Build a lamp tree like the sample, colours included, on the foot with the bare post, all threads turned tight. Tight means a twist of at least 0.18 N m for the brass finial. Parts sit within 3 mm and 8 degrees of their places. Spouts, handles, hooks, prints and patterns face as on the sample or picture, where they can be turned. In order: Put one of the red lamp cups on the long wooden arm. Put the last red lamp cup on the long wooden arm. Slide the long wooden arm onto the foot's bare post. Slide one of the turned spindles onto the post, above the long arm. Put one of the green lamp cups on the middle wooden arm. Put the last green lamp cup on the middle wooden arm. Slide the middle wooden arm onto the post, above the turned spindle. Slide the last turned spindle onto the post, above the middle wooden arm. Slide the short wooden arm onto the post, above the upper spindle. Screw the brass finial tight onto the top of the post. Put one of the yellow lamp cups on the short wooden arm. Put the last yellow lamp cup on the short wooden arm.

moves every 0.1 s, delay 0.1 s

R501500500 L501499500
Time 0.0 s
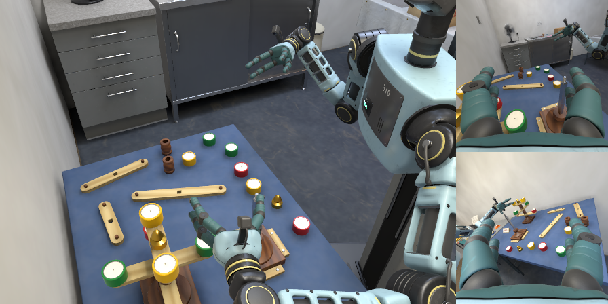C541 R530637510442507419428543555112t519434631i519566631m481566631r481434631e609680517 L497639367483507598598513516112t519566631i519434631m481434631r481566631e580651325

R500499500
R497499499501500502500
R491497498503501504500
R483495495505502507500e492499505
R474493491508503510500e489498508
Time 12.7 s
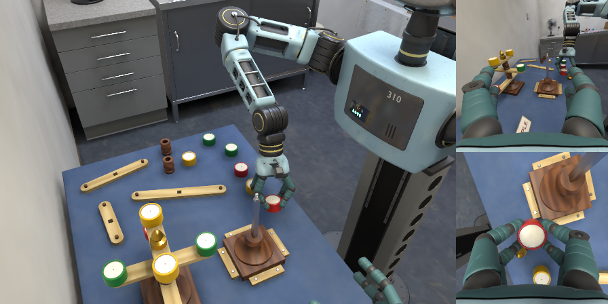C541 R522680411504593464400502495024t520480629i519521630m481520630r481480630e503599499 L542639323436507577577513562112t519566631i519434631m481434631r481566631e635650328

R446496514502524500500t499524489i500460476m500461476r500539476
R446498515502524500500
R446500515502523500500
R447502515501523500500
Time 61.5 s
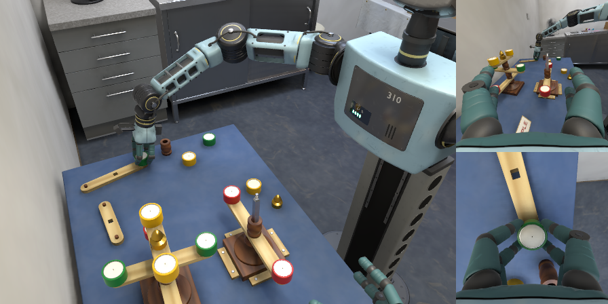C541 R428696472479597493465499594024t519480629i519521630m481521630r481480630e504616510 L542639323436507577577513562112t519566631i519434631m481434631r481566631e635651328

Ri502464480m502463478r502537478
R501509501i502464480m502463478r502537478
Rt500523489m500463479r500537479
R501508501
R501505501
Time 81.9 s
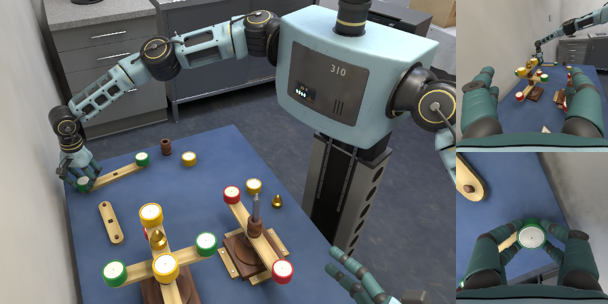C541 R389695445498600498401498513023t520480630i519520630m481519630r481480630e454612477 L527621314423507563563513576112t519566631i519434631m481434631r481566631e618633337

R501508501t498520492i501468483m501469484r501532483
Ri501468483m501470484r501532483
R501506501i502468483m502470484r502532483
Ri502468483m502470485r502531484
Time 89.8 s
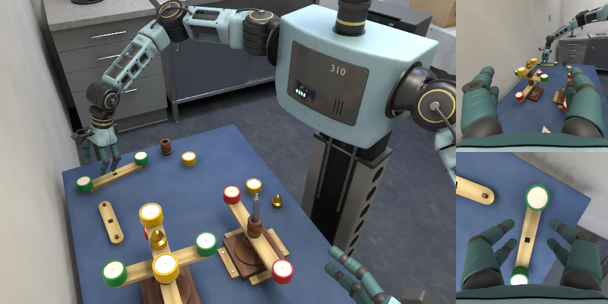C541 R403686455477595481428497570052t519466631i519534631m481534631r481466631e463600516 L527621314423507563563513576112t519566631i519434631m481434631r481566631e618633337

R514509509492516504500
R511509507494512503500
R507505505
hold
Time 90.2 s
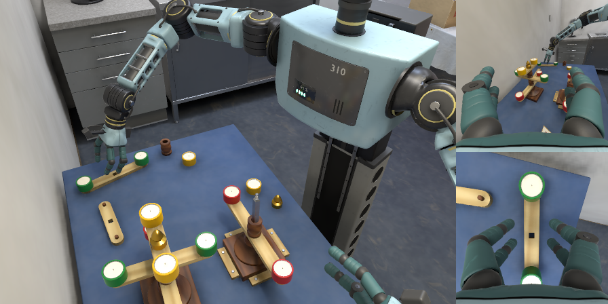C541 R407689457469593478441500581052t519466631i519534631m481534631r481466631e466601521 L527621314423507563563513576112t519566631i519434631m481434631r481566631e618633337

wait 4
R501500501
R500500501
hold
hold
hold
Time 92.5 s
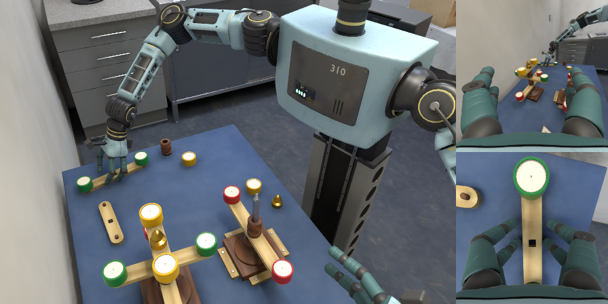C541 R405698456470593478441500581045t519469631i519530631m481524632r481476631e463603516 L527621314423507563563513576112t519566631i519434631m481434631r481566631e618633337

Rm500482494r500518494
Rm500482494
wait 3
R503495499
R505490498
R511484494
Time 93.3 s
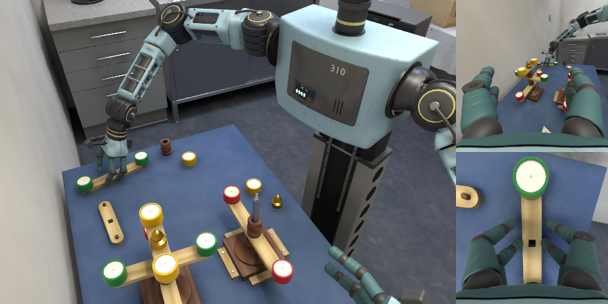C541 R406697456470593478441500581045t519469631i519530631m481522631r481478631e463603517 L527621314423507563563513576112t519566631i519434631m481434631r481566631e618633337

R517479489
R526473483
R533468478500501500500
R540466474500502500500
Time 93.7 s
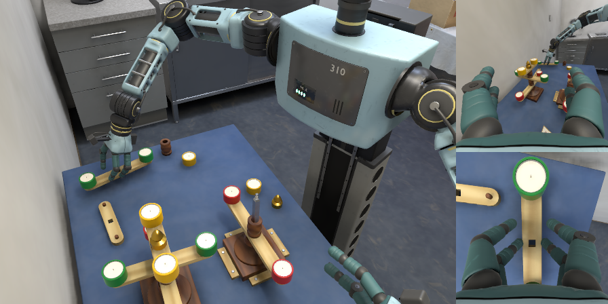C541 R413688450469593478441500581045t519469631i519530631m481522631r481478631e465601520 L527621314423507563563513576112t519566631i519434631m481434631r481566631e618633337

R543464471500503499500
R545465470500503499500
R546466470500503499500
R547467469500503500500
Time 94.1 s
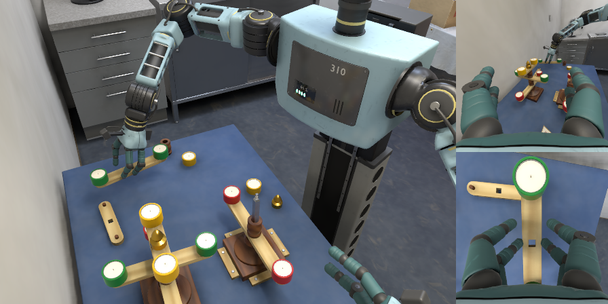C541 R428676440469593479444500583045t519469631i519530631m481522631r481478631e466600521 L527621314423507563563513576112t519566631i519434631m481434631r481566631e618633337

R548467468e488493482 Le499501500
R549468468500502500500
R548468468500502499500
R549469468500503499500
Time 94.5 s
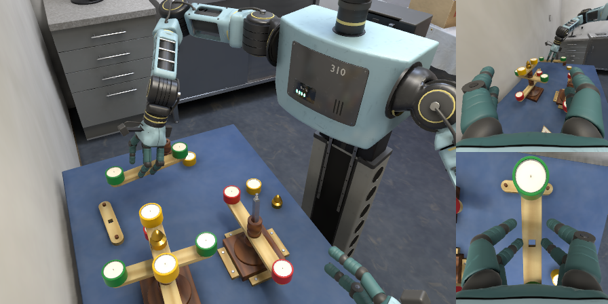C541 R445665428468592480447500585045t519469631i519530631m481522631r481478631e461597514 L527621314423507563563513576112t519566631i519434631m481434631r481566631e618633337

R549470468500503499500
R549471468500503500500
R550472468e485484445
R550473467500502499500
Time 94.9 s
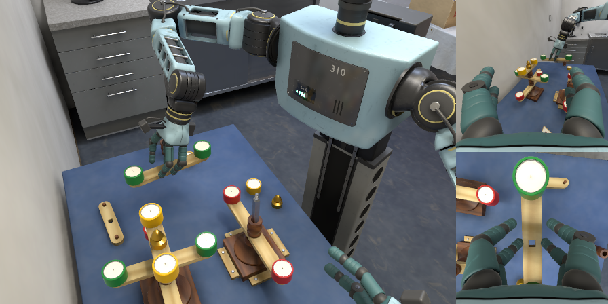C541 R462654417467593481450500587045t519469631i519530631m481522631r481478631e455594499 L527621314423507563563513576112t519566631i519434631m481434631r481566631e618633337

R550473467500502499500
R550474467500503499500
R551475467500503500500
R551477467
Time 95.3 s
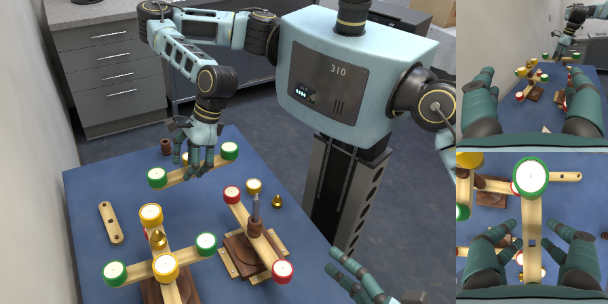C541 R479645405467593483453499588045t519469631i519530631m481522631r481478631e453588476 L527621313423507563563513576112t519566631i519434631m481434631r481566631e618633337

R552478467500502499500e516483435
R552481467499502499500
R551484468499503499500
R547490470499503500500
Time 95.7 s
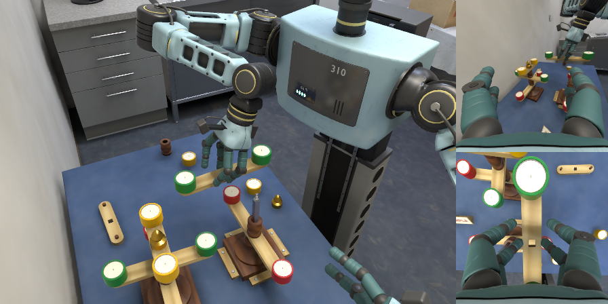C541 R497638392466593484456499590045t519469631i519530631m481522631r481478631e460582453 L527621313423507563563513576112t519566631i519434631m481434631r481566631e618633337

R541495474
R531501481500502499500
R521504488499502499500
R510504495499502499500
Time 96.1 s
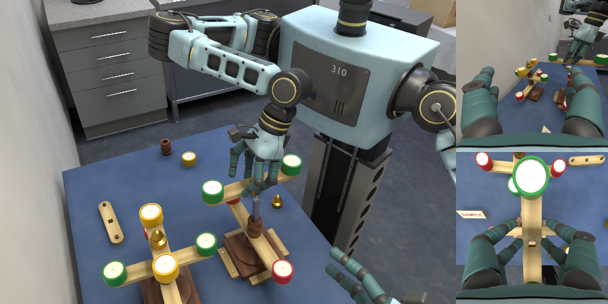C541 R509638384466593485459499591045t519469631i519530631m481522631r481478631e468582440 L527621313423507563563513576112t519566631i519434631m481434631r481566631e618633337

R504502499
hold
hold
hold
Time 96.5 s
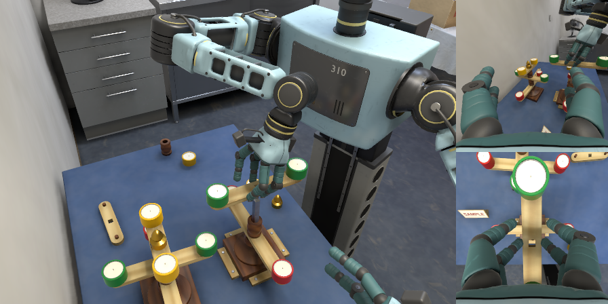C541 R510639383466593485459500591045t519469631i519530631m481522631r481478631e469582439 L527621313423507563563513576112t519566631i519434631m481434631r481566631e618633337

R499502502
R498506502
R498510502
R499513502
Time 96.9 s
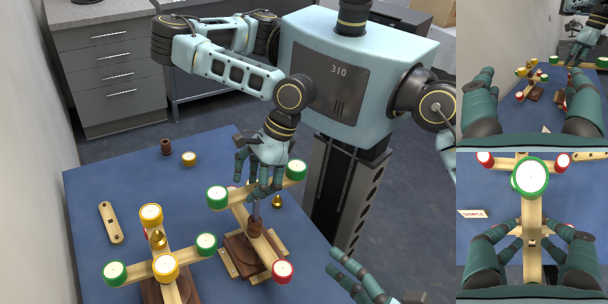C541 R510641383466593485459500591045t519469631i519530631m481522631r481478631e469583439 L527621313423507563563513576112t519566631i519434631m481434631r481566631e618633337

R500515502
R501518502500499499500
R501521502
R500523501
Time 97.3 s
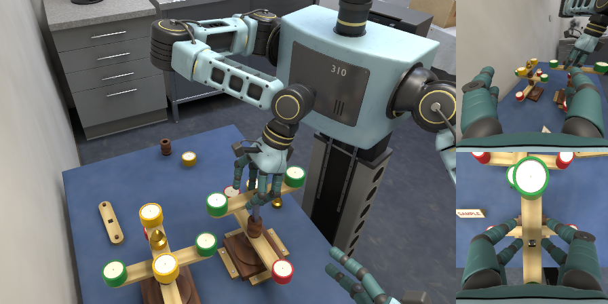C541 R510647383467593485459500591045t519469631i519530631m481522631r481478631e468586438 L527621313423507563563513576112t519566631i519434631m481434631r481566631e618633337

R500525501500500500500
R500525502
R500525502
R500524502
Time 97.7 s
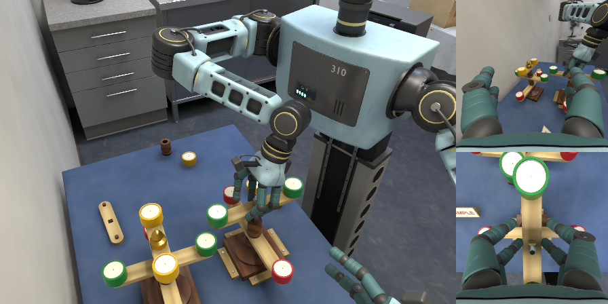C541 R510656383467593485459500591045t519469631i519530631m481522631r481478631e469590437 L527621313423507563563513576112t519566631i519434631m481434631r481566631e618633337

R500520501
R501516502
R501511502
R500507502
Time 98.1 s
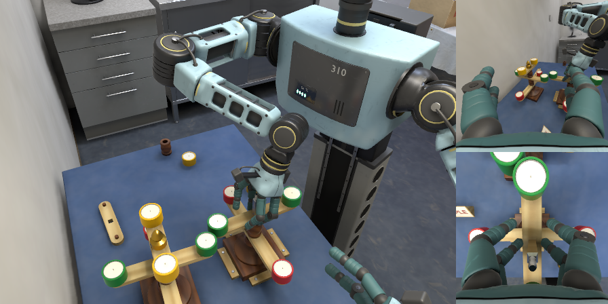C541 R510663383467593485459500591045t519469631i519530631m481522631r481478631e469593436 L527621313423507563563513576112t519566631i519434631m481434631r481566631e618633337

R500503501
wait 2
Rm500486496r500513496
Rm500495499r500505499
Rt500499500i500501500m500501500r500499500
Rt500496500i500504500m500503500r500497500
Rt500494500i500506500m500505500r500495500
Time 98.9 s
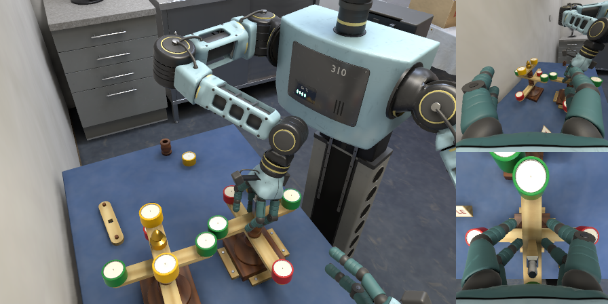C541 R510664383467593485459500591045t519469631i519531631m481524632r481476631e469594436 L527621313423507563563513576112t519566631i519434631m481434631r481566631e618633337

Rt500496500i500504500m500513499r500487499
Rt500499500m500511500r500490500
Rm500507500
R497496501m500502500
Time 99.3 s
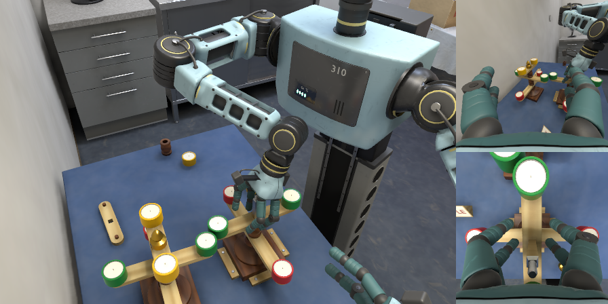C541 R510664383467593485459500591054t519464631i519535631m481534631r481466631e469594436 L527621313423507563563513576112t519566631i519434631m481434631r481566631e618633337

R493492501
R487485501
R481480502
R474475505500499500500
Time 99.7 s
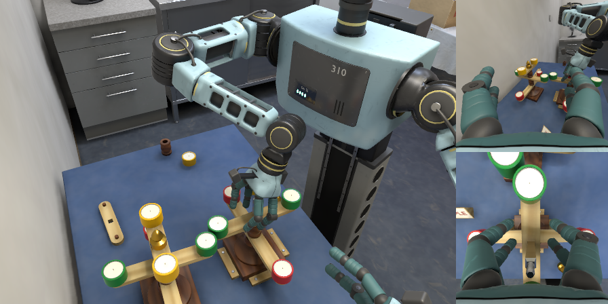C541 R507660383467593485459500591054t519465631i519535631m481535631r481465631e467591439 L527621313423507563563513576112t519566631i519434631m481434631r481566631e618633337

R467471508500497500500
R458466512500496500500
R453464517500495500500
R449464522500495500500
